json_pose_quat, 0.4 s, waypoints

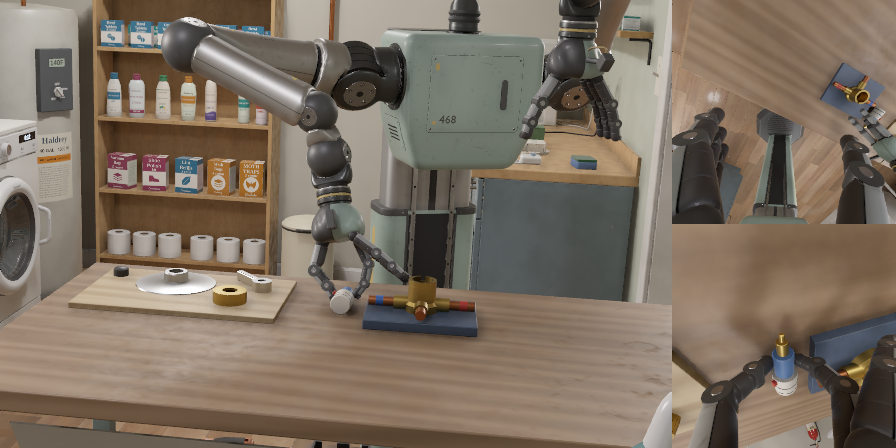R 427 -343 906, 40 5 -92, 41 88 23, 22, tips 0 -21 145, 23 101 131, 0 19 147, -23 103 129. L 517 0 1192, 0 0 -100, 0 -100 0, 126, tips 0 76 145, 23 -74 147, 0 -74 147, -23 -74 147. Base. Camera 1984 -813 1393, -94 27 -22, 27 96 4
{"right": {"position": [0.427, -0.343, 0.906], "rotation": [0.192, 0.229, 0.952, 0.073], "gripper": 0.022, "thumb": [0.000, -0.021, 0.145], "index": [0.023, 0.101, 0.131], "middle": [0.000, 0.019, 0.147], "ring": [-0.023, 0.103, 0.129]}, "left": {"position": [0.517, 0.000, 1.192], "rotation": [0.001, -1.000, 0.000, 0.001], "gripper": 0.126, "thumb": [0.000, 0.076, 0.145], "index": [0.023, -0.074, 0.147], "middle": [0.000, -0.074, 0.147], "ring": [-0.023, -0.074, 0.147]}, "base": [0.000, 0.000, 0.000]}

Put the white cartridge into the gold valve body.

{"right": {"gripper": 0.003, "thumb": [0.000, 0.004, 0.134], "index": [0.023, 0.093, 0.137], "middle": [0.000, -0.015, 0.128], "ring": [-0.023, 0.095, 0.135]}}
